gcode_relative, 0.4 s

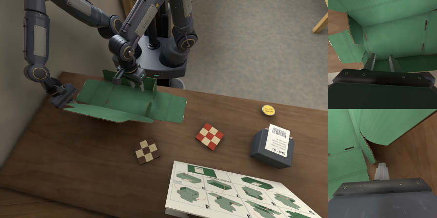R 524 -227 880, 18 40 -90, 96 -26 8, 0. L 388 32 938, 3 6 -100, -30 -95 -7, 41. Base. Camera 776 260 1548, -44 -12 -89, -20 98 -4

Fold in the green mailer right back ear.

T1 G91 G1 X15.9 Y30.5 Z-6.0 A7.9 B-2.4 C2.6 S0.3
T2 G91 G1 X14.2 Y0.0 Z-41.3 A-2.9 B1.6 C14.3 S40.6
